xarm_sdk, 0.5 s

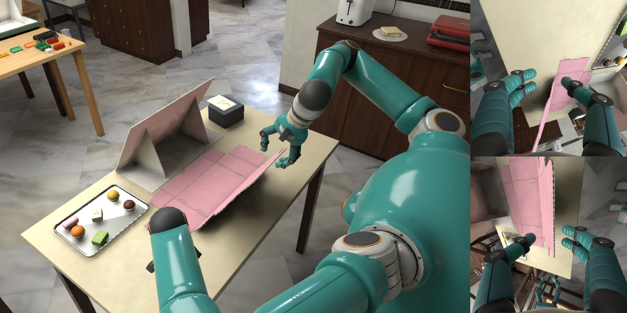R 412 0 279, 39 1 -92, -92 -3 -39, 40, tips 0 -29 146, 12 28 147, -12 28 147. L 472 325 157, 30 -30 -91, 95 5 30, 38, tips 0 29 145, 12 -27 146, -12 -27 146. Base. Camera 49 659 897, 46 -61 -64, -80 -60 1
right.set_servo_cartesian([412.2, 0.4, 279.4, -157.2, 0.2, -88.3])
right.set_gripper_position(271)
right.move_thumb(0.0, -29.1, 145.7)
right.move_index(11.5, 28.2, 146.7)
right.move_middle(-11.5, 28.2, 146.7)
left.set_servo_cartesian([472.1, 324.7, 157.3, 161.8, 17.6, 87.5])
left.set_gripper_position(258)
left.move_thumb(0.0, 28.5, 145.4)
left.move_index(11.5, -26.8, 146.3)
left.move_middle(-11.5, -27.0, 146.5)
base.move(0.0, 0.0, 0.0)

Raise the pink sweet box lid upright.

right.set_servo_cartesian([418.5, 0.4, 259.9, -157.2, 0.2, -88.3])
right.set_gripper_position(273)
right.move_thumb(0.0, -29.0, 145.6)
right.move_index(11.5, 28.6, 146.6)
right.move_middle(-11.5, 28.5, 146.6)
left.set_servo_cartesian([471.5, 325.5, 157.4, 161.8, 17.6, 87.5])
left.set_gripper_position(259)
left.move_thumb(0.0, 27.9, 145.9)
left.move_index(11.5, -27.2, 146.4)
left.move_middle(-11.5, -26.6, 146.6)
base.move(-0.1, -0.1, 0.0)
